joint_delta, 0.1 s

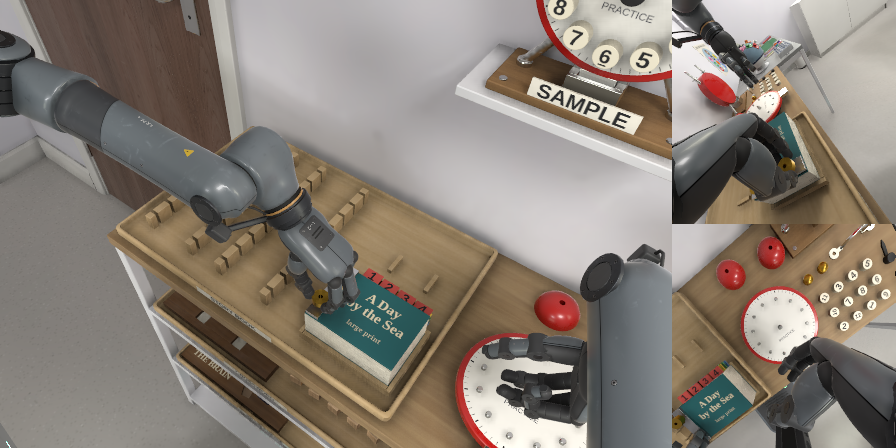R joints 38 74 -36 94 102 -90 95, 533 -314 168, -28 81 -52, 16 -50 -85, 45, tips 17 16 123, 26 78 125, 6 78 124, -13 40 66. L joints 63 44 -76 111 72 -46 -1, 490 -60 102, 0 1 -100, -19 98 1, 17, tips 18 -29 123, 25 -61 124, 6 -63 124, -14 -42 56. Torso joints 639. Base. Camera 193 -340 727, 50 43 -75, 67 -74 2

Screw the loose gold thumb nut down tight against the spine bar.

R503497498495499498499501t500500500i500500500m500500500r500500500 L533455528396743427136485t500488497i500506498m500504499r500500500 B500500500
